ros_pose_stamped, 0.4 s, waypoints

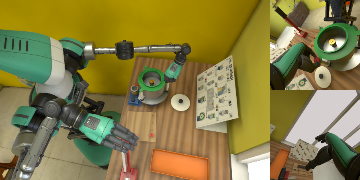R 454 -219 571, 49 -9 -87, 85 -15 50, 96, tips 15 -12 123, 21 106 124, 4 106 125, -13 107 122, -28 104 102. L 583 251 231, 1 -1 -100, 50 87 0, 7, tips 19 -32 124, 15 -63 125, 6 -45 63, -10 -43 56, -22 -42 51. Base. Camera 574 -343 1129, -18 47 -86, 97 21 -8
right_pose: {position: {x: 0.4535, y: -0.2186, z: 0.5706}, orientation: {x: 0.740, y: 0.621, z: 0.165, w: 0.199}}
right_gripper: {position: 0.0960}
right_thumb: {thumb_x: 0.0150, thumb_y: -0.0120, thumb_z: 0.1231}
right_index: {index_x: 0.0211, index_y: 0.1057, index_z: 0.1242}
right_middle: {middle_x: 0.0040, middle_y: 0.1063, middle_z: 0.1253}
right_ring: {ring_x: -0.0125, ring_y: 0.1067, ring_z: 0.1216}
right_little: {little_x: -0.0282, little_y: 0.1044, little_z: 0.1022}
left_pose: {position: {x: 0.5826, y: 0.2514, z: 0.2307}, orientation: {x: 0.259, y: 0.966, z: -0.002, w: 0.004}}
left_gripper: {position: 0.0071}
left_thumb: {thumb_x: 0.0187, thumb_y: -0.0318, thumb_z: 0.1239}
left_index: {index_x: 0.0152, index_y: -0.0630, index_z: 0.1248}
left_middle: {middle_x: 0.0063, middle_y: -0.0448, middle_z: 0.0628}
left_ring: {ring_x: -0.0100, ring_y: -0.0432, ring_z: 0.0558}
left_little: {little_x: -0.0218, little_y: -0.0416, little_z: 0.0507}
base: {forward: 0.0000, left: 0.0000, turn_left: 0.000}

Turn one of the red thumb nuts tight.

right_pose: {position: {x: 0.4517, y: -0.2184, z: 0.5713}, orientation: {x: 0.740, y: 0.621, z: 0.165, w: 0.199}}
left_pose: {position: {x: 0.5819, y: 0.2509, z: 0.2312}, orientation: {x: 0.262, y: 0.965, z: 0.000, w: 0.002}}
left_gripper: {position: 0.0000}
left_thumb: {thumb_x: 0.0131, thumb_y: -0.0690, thumb_z: 0.1049}
left_index: {index_x: 0.0228, index_y: -0.0269, index_z: 0.1047}
left_middle: {middle_x: 0.0062, middle_y: -0.0441, middle_z: 0.0635}
left_ring: {ring_x: -0.0104, ring_y: -0.0428, ring_z: 0.0558}
left_little: {little_x: -0.0211, little_y: -0.0408, little_z: 0.0515}
